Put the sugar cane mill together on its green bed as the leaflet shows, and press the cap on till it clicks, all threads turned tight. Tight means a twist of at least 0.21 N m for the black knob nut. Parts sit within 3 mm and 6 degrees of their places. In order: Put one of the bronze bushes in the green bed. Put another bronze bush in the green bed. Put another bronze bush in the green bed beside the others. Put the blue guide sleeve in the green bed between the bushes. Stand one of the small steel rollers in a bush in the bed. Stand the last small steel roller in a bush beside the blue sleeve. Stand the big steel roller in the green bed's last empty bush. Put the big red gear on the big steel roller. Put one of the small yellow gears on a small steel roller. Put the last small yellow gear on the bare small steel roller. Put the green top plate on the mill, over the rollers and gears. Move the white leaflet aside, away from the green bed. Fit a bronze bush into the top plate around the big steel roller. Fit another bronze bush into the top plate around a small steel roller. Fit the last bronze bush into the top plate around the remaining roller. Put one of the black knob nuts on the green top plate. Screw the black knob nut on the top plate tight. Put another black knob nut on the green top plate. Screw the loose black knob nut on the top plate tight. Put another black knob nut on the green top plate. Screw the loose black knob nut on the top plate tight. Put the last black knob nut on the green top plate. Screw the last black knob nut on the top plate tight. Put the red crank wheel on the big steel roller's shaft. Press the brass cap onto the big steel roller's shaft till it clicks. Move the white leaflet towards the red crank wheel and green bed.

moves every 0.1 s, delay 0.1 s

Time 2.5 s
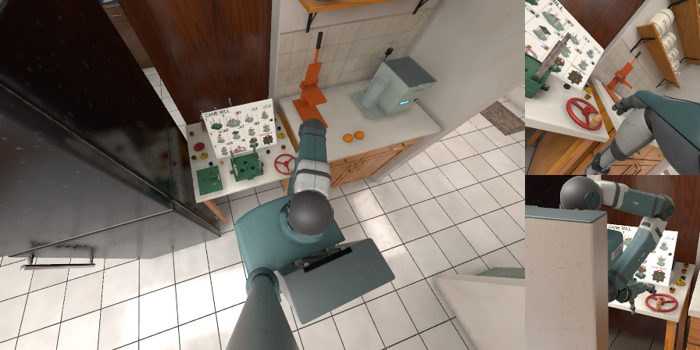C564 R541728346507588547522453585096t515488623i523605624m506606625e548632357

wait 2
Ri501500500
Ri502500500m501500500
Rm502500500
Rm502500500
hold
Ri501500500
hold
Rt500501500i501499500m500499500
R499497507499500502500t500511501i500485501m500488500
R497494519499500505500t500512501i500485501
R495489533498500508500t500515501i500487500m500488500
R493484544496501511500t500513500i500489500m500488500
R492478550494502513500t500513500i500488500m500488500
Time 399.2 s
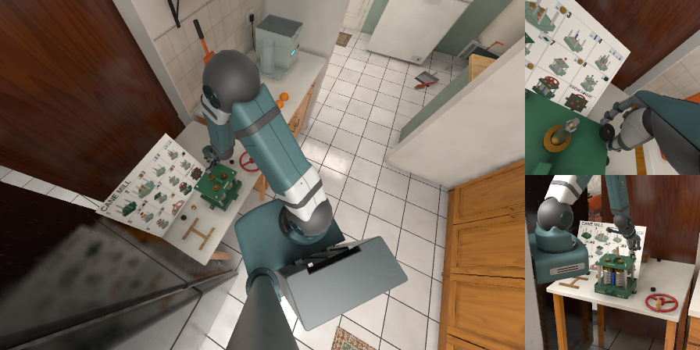C564 R441687357498600501428498570002t502533625i529557626m507545570e488552317

Rt511508499i494491497
Rt511508499i493492497
Rt512509498
Rt512510497i493491496
Rt512511497
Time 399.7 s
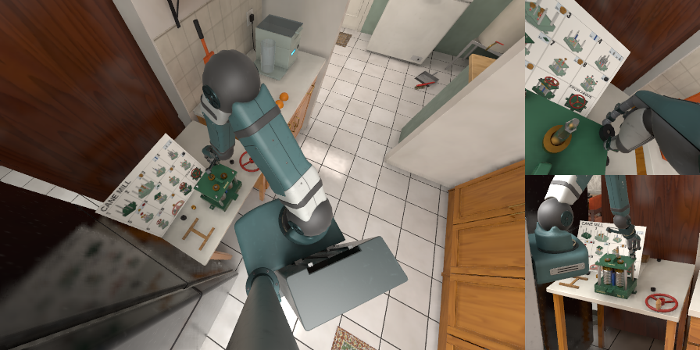C564 R441686357498600501428498570007t505530625i525559627m507545570e488552317

Rt512512496i494489495
Rt511513496i496488496
Ri497488496
Rt504500500i497502500
Rt502497500i498504500
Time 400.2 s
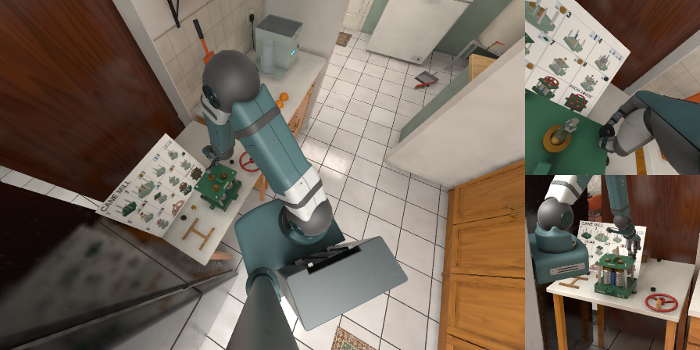C564 R441687357498600501428498570011t515527625i516563626m507545570e488552317

Rt501496500i499505500
Rt497497500i504503500
Rt490500500i510500500
Rt485504500i514496500
Rt486507500i513493500
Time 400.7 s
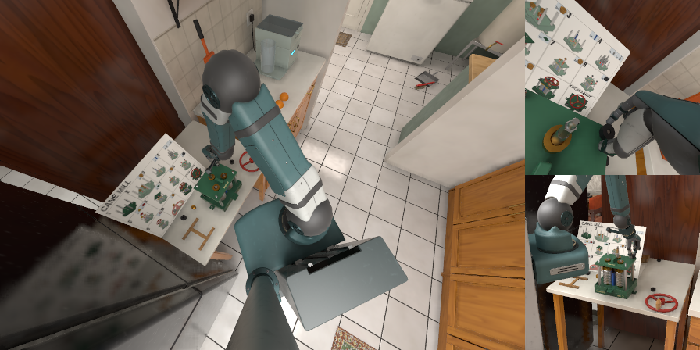C564 R441686357498600501428498570017t510523625i522567626m507545570e488552317

Rt493509499i506492499
Rt502511499i498489498
Rt509513498i493487496
Rt512509499
Ri494491497
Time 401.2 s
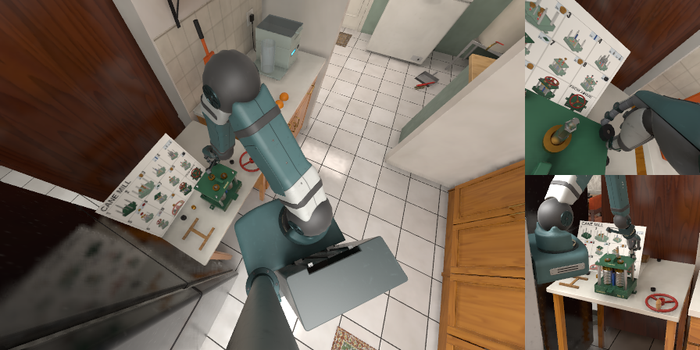C564 R441686357498600501428498570002t502533624i529557626m507545570e488552317

Rt511508499
Rt511508499i494491497
Rt512509498i494491496
Rt513510497i494490496
Rt513511497i494490496
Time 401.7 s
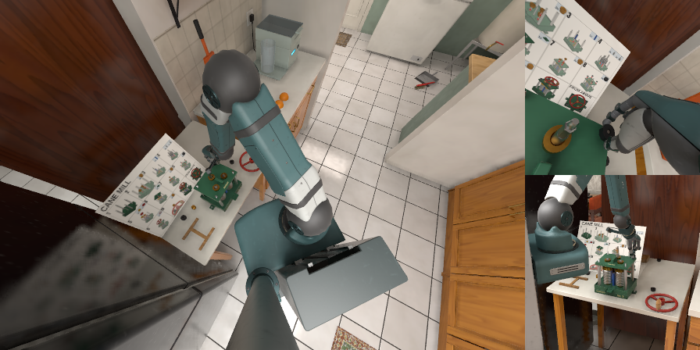C564 R441686357498600501428498570007t506530625i524560626m507545570e488552317

Rt512512496i494489496
Rt511513496
Rt506500500i496501500
Rt503498500i498503500
Rt502496500i499505500
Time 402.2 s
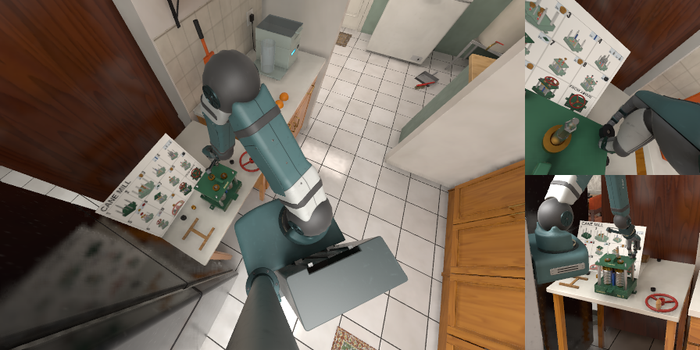C564 R441686357498600501428498570013t514526625i515564626m507545570e488552317

Rt499497500i502504500
Rt493499500i507502500
Rt487503500i513497500
Rt485507500i514493500
Rt490508499i509492499
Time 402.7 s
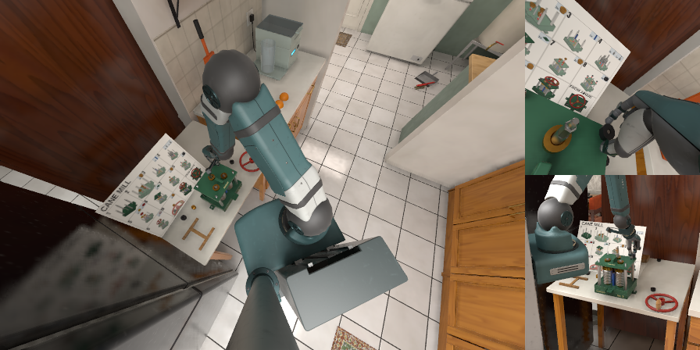C564 R441686357498600501428498570016t506524625i525566627m507545570e488552317

Rt499510499i501491498
Rt507512499i495488497
Rt510513499i493487497
Rt511508500i494490498
Rt511508499i494491497
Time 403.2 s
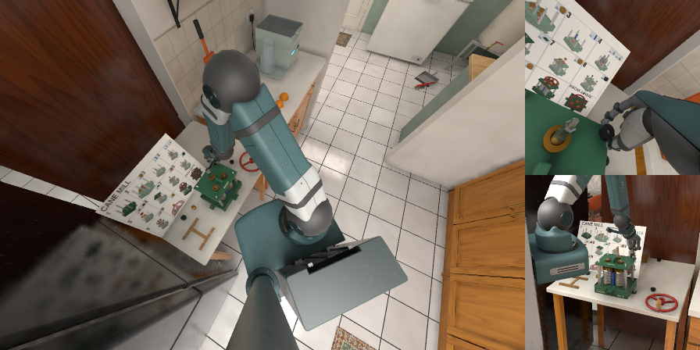C564 R441686357498600501428498570003t502533625i528557626m507545570e488552317

Rt511508498
Rt512509498i494491496
Rt513510497i494491495
Rt513511497i493490496
Rt513512497
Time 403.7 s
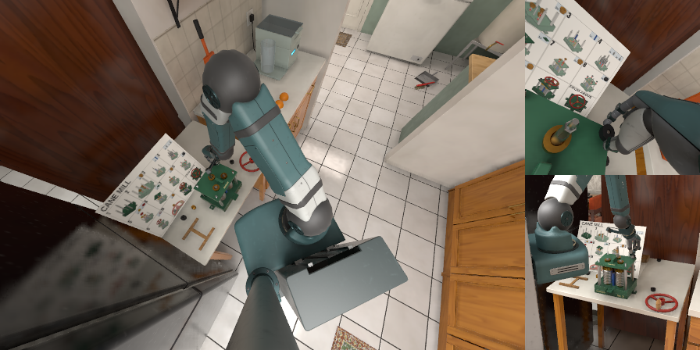C564 R441686357498600501428498570009t508528625i522561626m507545570e488552317

Rt512513496i496488496
Ri498487496
Rt504499499i497501499
Rt502497500i498504500
Rt501496500i500505500
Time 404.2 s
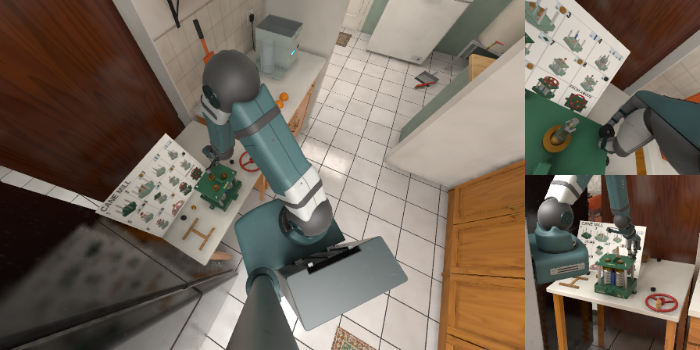C564 R441686357498600501428498570014t515525625i515565626m507545570e488552317

Rt496498500i505503500
Rt489501500i511499500
Rt485505500i514495500
Rt487507500i512493500
Rt495509499i505492499
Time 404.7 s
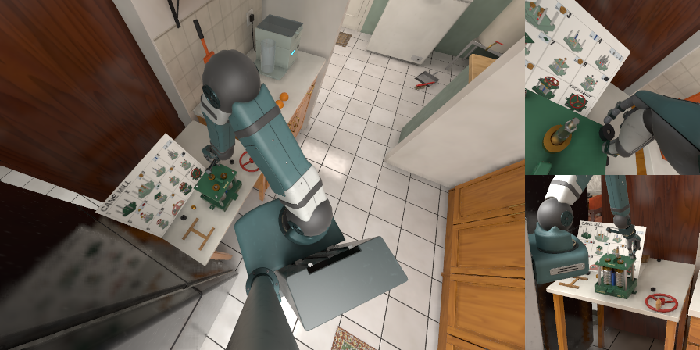C564 R441686357498600501428498570014t503526625i528565626m507545570e488552317

Rt504512499i497489498
Rt510514498i493486496
Rt512509499i494490497
Ri494491497
Rt511508499
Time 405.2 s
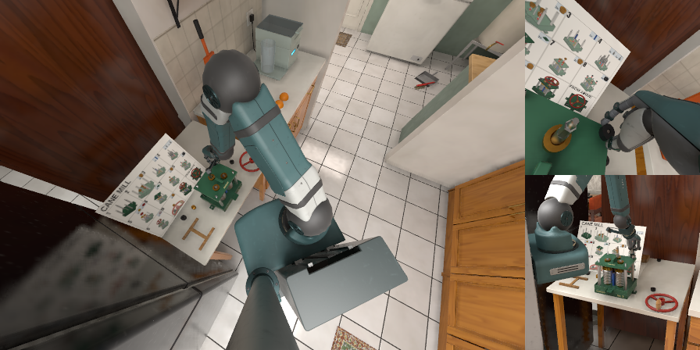C564 R441686357498600501428498570003t503532624i529558626m507545570e488552317

Rt511509498i493491496
Rt512510498
Rt513510497i493490496
Rt513512497i494489496
Rt513513496i495488496
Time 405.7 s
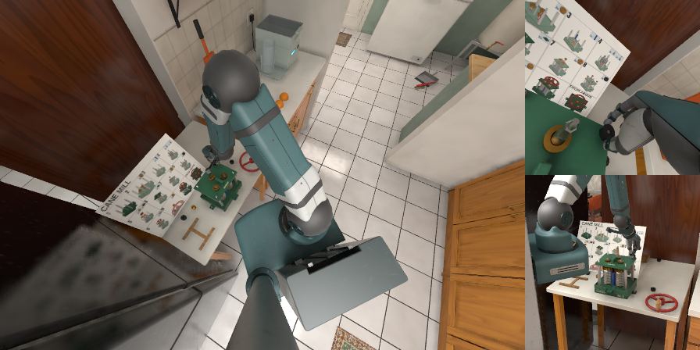C564 R441686357498600501428498570010t507528625i522562626m507545570e488552317

Ri497487496
Rt505501500i497501500
Rt503498500i498503500
Rt502497500i499504500
Rt499498499i503503499
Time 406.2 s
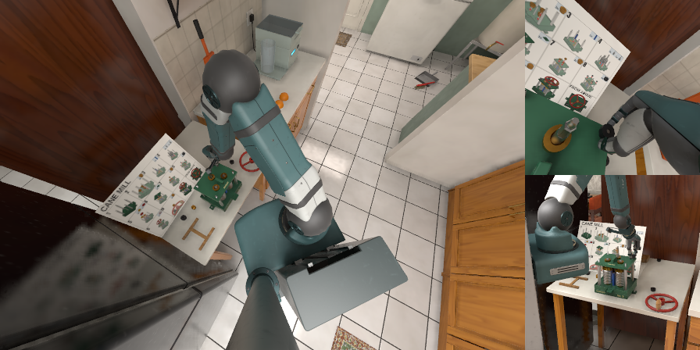C564 R441686357498600501428498570015t514525625i515566627m507545570e488552317

Rt492500499i508501499
Rt486504500i513497500
Rt486507500i514494500
Rt492508500i508492500
Rt501510500i500490499
